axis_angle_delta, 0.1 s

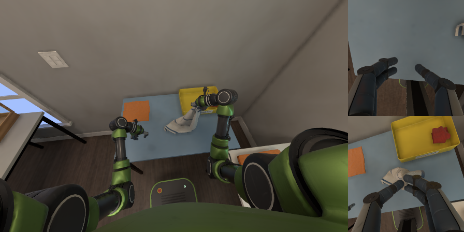R 543 -226 1116, 46 1 -89, -15 -99 -8, 0, tips 0 -13 144, 12 3 145, -12 2 146. L 478 182 911, 6 0 -100, 0 -100 0, 36, tips 0 28 146, 12 -26 147, -12 -26 147. Base. Head -8 56. Camera 104 -10 1698, 55 -8 -83, -14 -99 0

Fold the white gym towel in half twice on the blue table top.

right position: 0.0 -5.9 -4.9; rotation: 0.04 0.94 -0.35 3.1; thumb: 0.0 0.8 -0.3; index: 0.0 -0.4 -0.2; middle: 0.0 -0.8 -0.4
left position: 1.3 -0.9 0.0; rotation: -0.25 0.97 0.08 1.0; gripper: 3.6; thumb: 0.0 0.0 0.0; index: 0.0 0.0 0.0; middle: 0.0 0.0 -0.1
base: 0.0 0.0 0.0
